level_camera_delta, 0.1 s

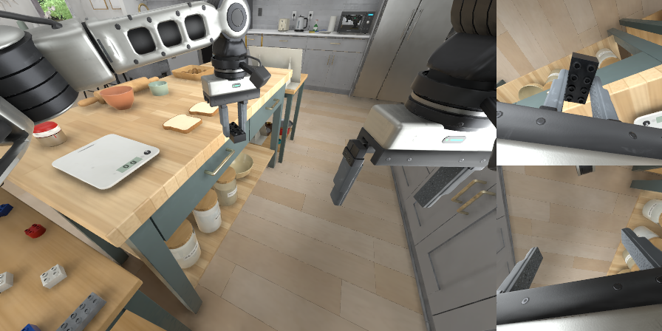R 186 193 161, 0 100 0, -100 0 3, 110. L -34 214 385, 0 100 0, -88 0 -47, 30. Base. Camera 462, 0 65 76, 100 0 0

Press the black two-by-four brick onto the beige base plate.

R500500500500500500500 L500500500500500500470 B521501521
